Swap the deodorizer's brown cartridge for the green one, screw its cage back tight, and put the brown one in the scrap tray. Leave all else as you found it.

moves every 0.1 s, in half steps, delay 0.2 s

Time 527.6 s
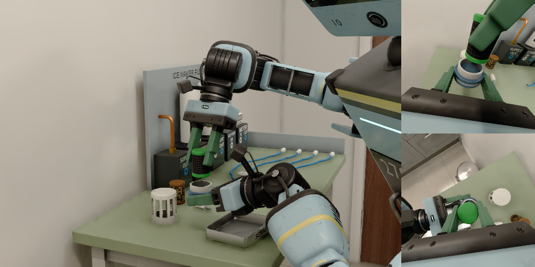C511 R499563492473591470425500566038e537522582 L497584493423529557559500580057e558594393

hold
hold
R500502500
R500506498
R500510498
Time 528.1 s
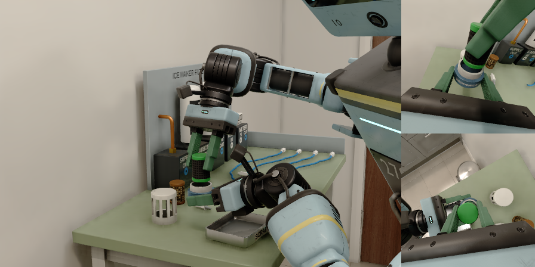C511 R499565492474591469425500566038e537523582 L497584494423529557559500580057e558594393

R500512498
R500512500
R500512500
R500510500
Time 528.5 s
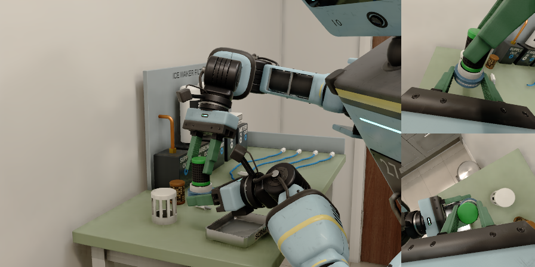C511 R499567492474591469425501566038e537524582 L497584494423529557559500580057e558594393

R500510500
R500510500
R500508500
hold
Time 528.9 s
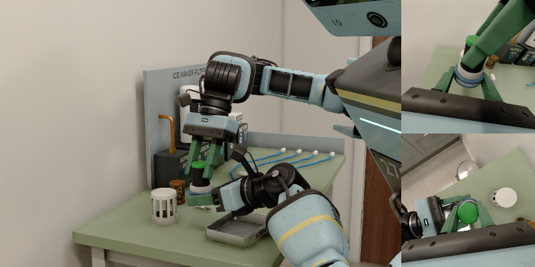C511 R499570492474591469425500566038e536525582 L497584494423529557559500580057e558594393

hold
R502502500500500500518
hold
hold
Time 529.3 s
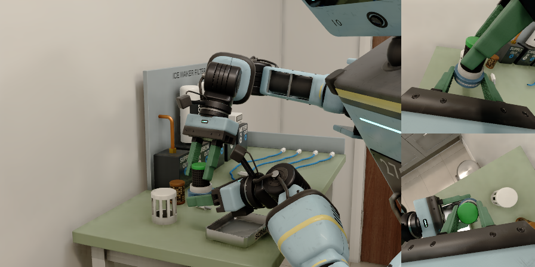C511 R499570492474591469425501566038e536526582 L497584494423529557559500580057e558594393

hold
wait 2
R502482504
R505464508500500500507
R505450512
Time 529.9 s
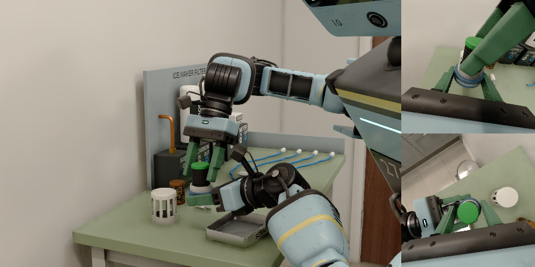C511 R499571492474591469425501566056e536526582 L497584494423529557559500580057e558594393

R499446516502500500506
R482462523506500496500
R462482531511500491506e493482486
R441500538517500485500
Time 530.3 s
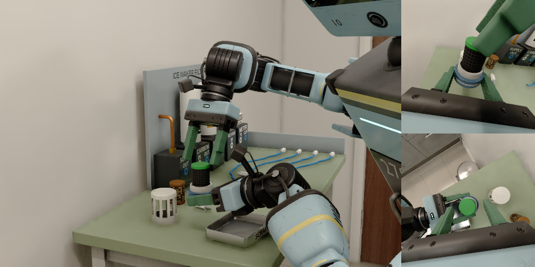C511 R499561494474592470425500566066e538523583 L497584494423529557559500580057e558594393

R425512541519500483506
R429530541521500482500
R442548536523500482505
R462564527523500482500
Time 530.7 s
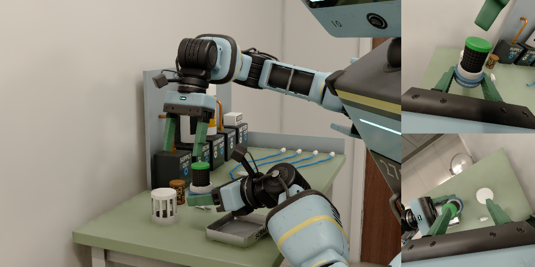C511 R487560502483597480425501566078e535520579 L497584494423529557559500580057e558594393

R479570518521500484500e473510464
R493558511515500489500e482510475
R498538504510500493500
R500520502
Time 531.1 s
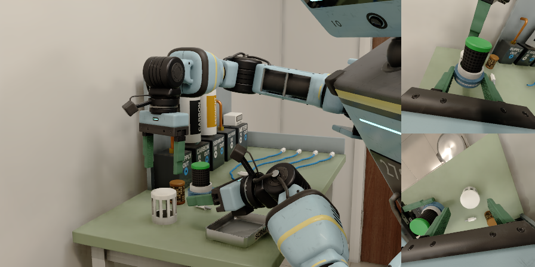C511 R478572508497600496425501566083e528523570 L497584494423529557559500580057e558594393

hold
R500500500
hold
R500502500500500500497
R502512500500500500497
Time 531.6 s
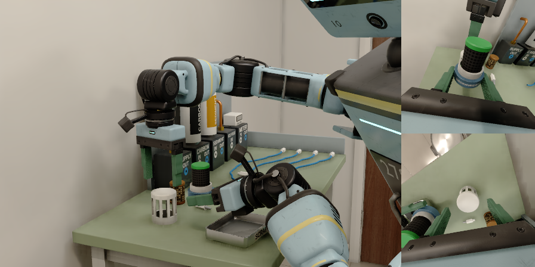C511 R478577509500600500425500566083e527524568 L497584494423529557559500580057e558594393

R502526500500500500495
R502542502
R502548502
R500540500
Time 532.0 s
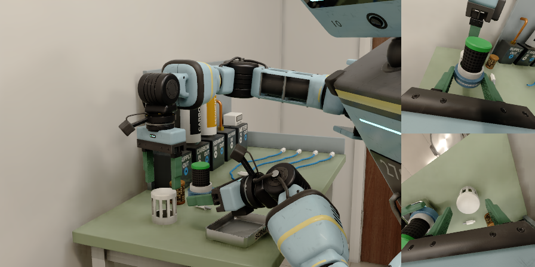C511 R478580509500600500425500566074e527526569 L497584494423529557559500580057e558594393

R500528500
R500514500
R500504500500500500497
hold
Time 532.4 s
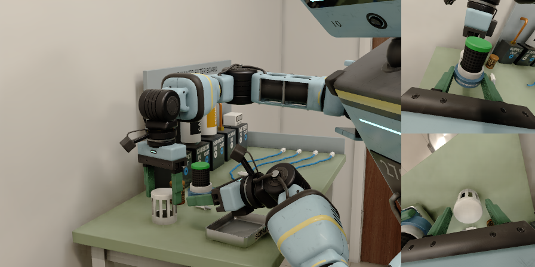C511 R478589509500600500425500566074e526530569 L497584494423529557559500580057e558594393

hold
hold
hold
R502500500500500500460
R502500500500500500460
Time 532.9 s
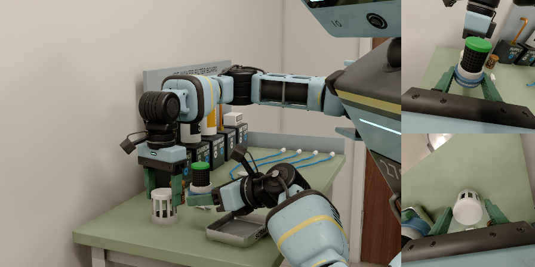C511 R478589509500600500425500566071e526530569 L497584494423529557559500580057e558594393

R500500500500500500460
R500500500500500500490
R500500500500500500490
R500500500500500500490
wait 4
R500482500500492500500
R500462500500478500500e502478500
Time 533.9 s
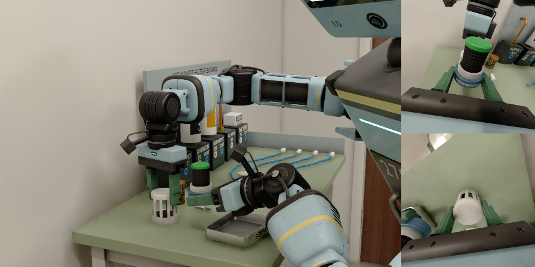C511 R479589509500600500425500566056e526530569 L497584494423529557559500580057e558594393

R500444500500450500500e504470502
R500432500500420500500e502472498
R500428500500406500500e502472496
R498424498500402500500
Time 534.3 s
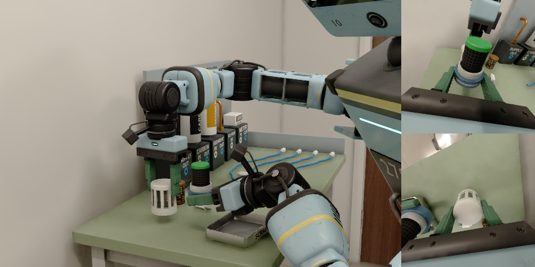C511 R479582509500600500413500550056e527526569 L497584494423529557559500580057e558594393

R500422498500400500500
R502420498500398500500
R506424496500400500500e499472488
R511432491500400498500e501474490
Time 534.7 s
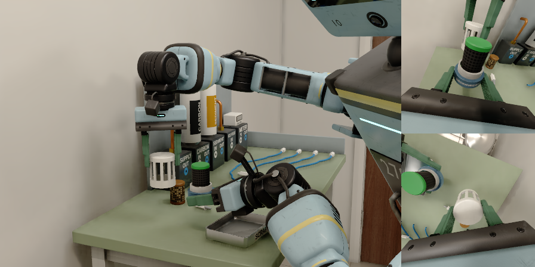C511 R479566509500600500402500478056e527521568 L497584494423529557559500580057e558594393

R517442487500400498500e499478488
R523452482500398500500e499482490
R531466478500398500500e504476494
R536476473498400500500e506478498
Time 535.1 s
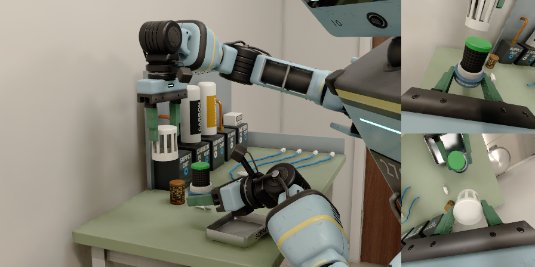C511 R481550507500600500444500417056e527515565 L497584493423529557559500580057e558594393

R544486467498400498500e502488496
R549494462500400498500e495498490
R551502460500404500500e493504490
R548510465498414500500e493508492
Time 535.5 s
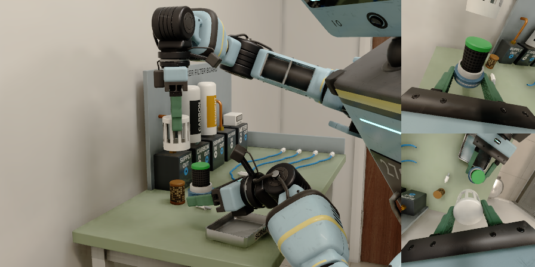C511 R489545501500600500518500402056e528511564 L497584494423529557559500580057e558594393

R534522476498442498500
R521538486500472498500
R510552493500490500500
R502560498
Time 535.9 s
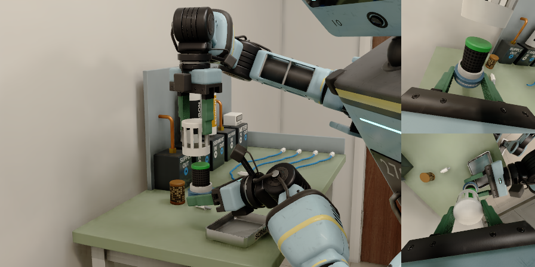C511 R499547494500600500571500430056e526513563 L497584494423529557559500580057e558594393

R500552500
R500538500
R500520502
R500506500
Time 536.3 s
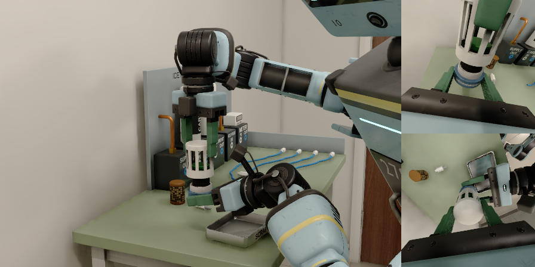C511 R500559493500600500574500433056e525519564 L497584494423529557559500580057e558594393

R500500500
hold
R500500500
R502504500
R504508502
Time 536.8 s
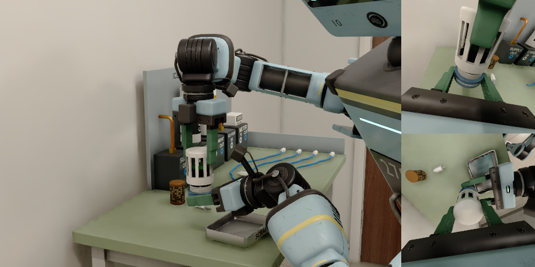C511 R500561493500600500574500433056e525521565 L497584494423529557559500580057e558594393

R502510502
R500512500e502498504
R500512500
R502508500
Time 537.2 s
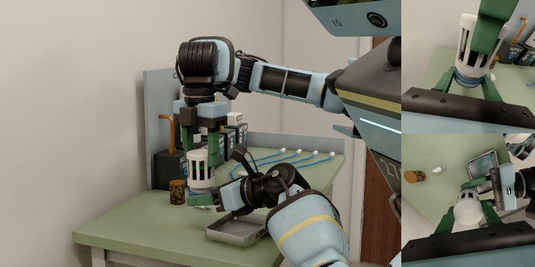C511 R500563493500600500574500433056e525521565 L497584494423529557559500580057e558594393

hold
hold
R500502500500526500500
R500502500500556500500
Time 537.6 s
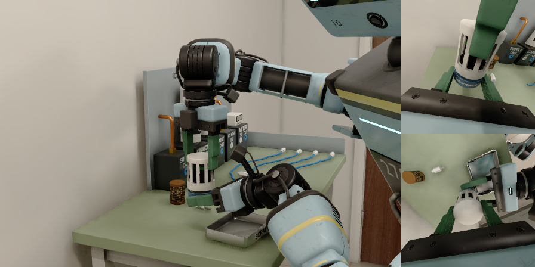C511 R500564493500600500574500433056e525521565 L497584494423529557559500580057e558594393

R500502500500582500500
R500502500500598500500e502488498
R500504500500606500500
R500502500500608500500
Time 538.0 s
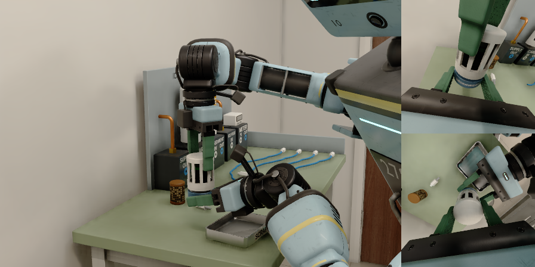C511 R500565493500600500536500407056e525521565 L497584494423529557559500580057e558594393

R500502500500608500500e502488498
R500502500500606500500
R500502500500606500500
R500504500500606500500e504488502
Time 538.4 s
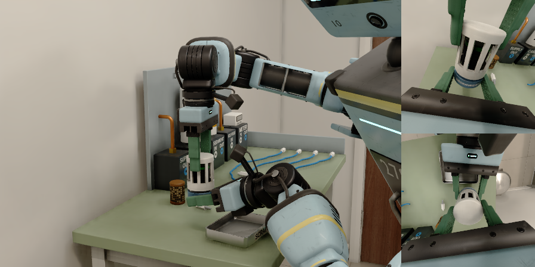C511 R500565493500600500457500410056e526518565 L497584494423530557559501580057e558594393

R500504500500608500500
R500502500500608502500
R500502502500606502500e504490502
R500504502500606500500
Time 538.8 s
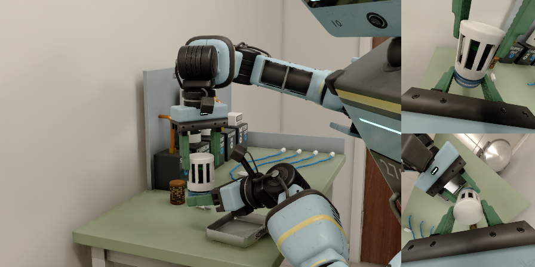C511 R500565493500600500405500469056e527516565 L497584494423529557560501580057e558594393

R500504502500608500500e504484498
R500502500502608502500
R500502500502606502500
R500504502500606502500e506488504
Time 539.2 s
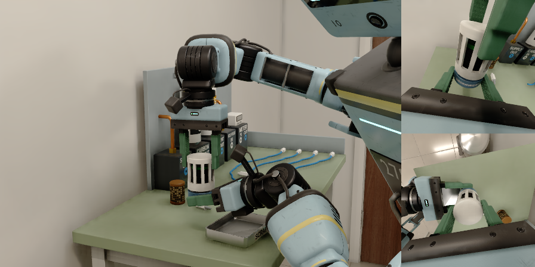C511 R500565493501600500412501547056e527513565 L497584494423529557560501580057e558594393

R500504502500606502500
R500502502502606502500
R500502502502608500500e504484496
R500504502502608502500
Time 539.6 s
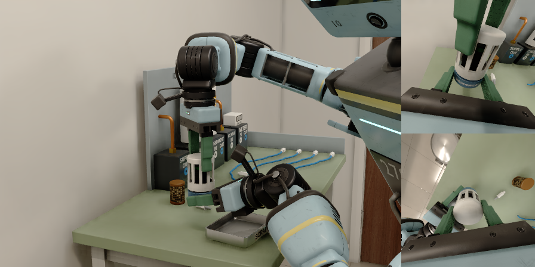C511 R500565493500600500472500596056e528510565 L497584494423529557560501580057e558594393

R502504502502606502500e506482498
R502504502502606500500
R500502502502606500500
R500502502502606500500e506480496
